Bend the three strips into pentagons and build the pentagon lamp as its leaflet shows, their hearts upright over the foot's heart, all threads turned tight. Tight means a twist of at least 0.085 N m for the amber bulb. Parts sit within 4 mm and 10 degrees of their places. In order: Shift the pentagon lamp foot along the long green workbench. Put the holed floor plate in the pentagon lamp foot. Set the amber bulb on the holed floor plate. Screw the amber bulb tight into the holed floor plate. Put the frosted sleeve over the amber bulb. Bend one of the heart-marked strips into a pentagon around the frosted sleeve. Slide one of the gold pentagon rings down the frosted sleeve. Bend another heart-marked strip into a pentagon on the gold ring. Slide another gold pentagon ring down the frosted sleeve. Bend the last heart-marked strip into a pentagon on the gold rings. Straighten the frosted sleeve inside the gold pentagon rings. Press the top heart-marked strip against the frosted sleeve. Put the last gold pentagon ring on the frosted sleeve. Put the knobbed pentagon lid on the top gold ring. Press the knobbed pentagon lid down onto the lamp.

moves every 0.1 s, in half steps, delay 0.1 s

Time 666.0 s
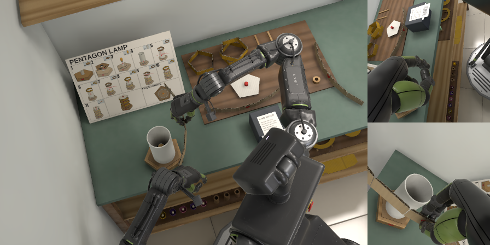C563 R466874442494600499403494478000t515538624i523552626m505553625r490543556l478542551e557837488 L474871380487598484439479423000t532422594i529390621m506460564r490463558l478463555e428846310

R443486417496442505500
R454490416497444503500
R475500424499452504500 L501498498
R495506440499464504500
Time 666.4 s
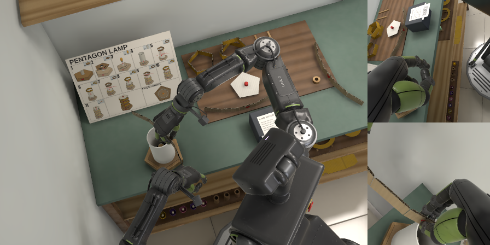C563 R456873424493600494420491440000t515538624i523552626m505553625r490543556l478542551e540837485 L473871380487598484439479423000t532422594i529390621m506460564r490463558l478463555e428846310

R505504468498480501500
Rt501516494
R502498499500500500500
hold
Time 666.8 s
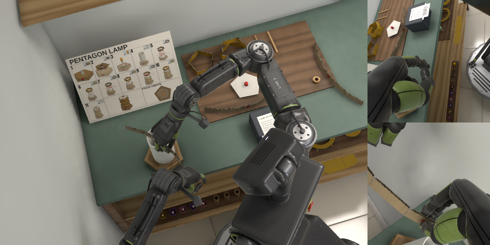C563 R457873420493599493426490434000t515538624i523552626m505553625r490543556l478542551e538838484 L474871380487598484439479423000t532422594i529390621m506460564r490463558l478463555e428846310

hold
hold
hold
R504500499 L504498499
hold
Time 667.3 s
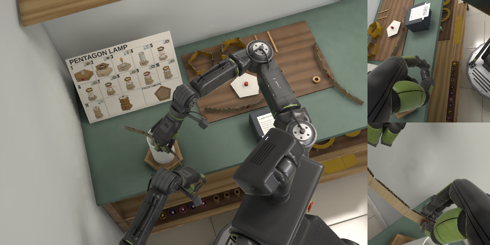C563 R457874420493599493426490434000t514538624i523552626m505553625r490543556l478542551e538838484 L473871380487598484439479423000t532422594i529390621m506460564r490463558l478463555e428846310

hold
R502498499
hold
hold
L483500487500494500500
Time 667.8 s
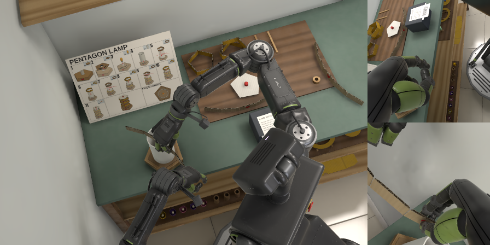C563 R457874420493599493426490434000t514538624i523552626m505553625r490543556l478542551e538838484 L474871380487598484439479423000t532422594i529390621m506460564r490463558l478463555e428846310

L465504477500490500500
L454502472
L448500472
L438498477
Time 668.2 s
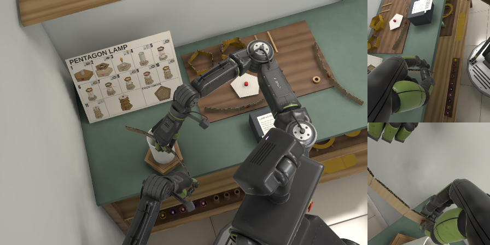C563 R457874420493599493426490434000t515538624i523552626m505553625r490543556l478542551e538838484 L464872375488598483443480421000t532422594i529390621m506460564r490463558l478463555e429848301

L427500480
L420498489
L419498499e503496490
L421498514
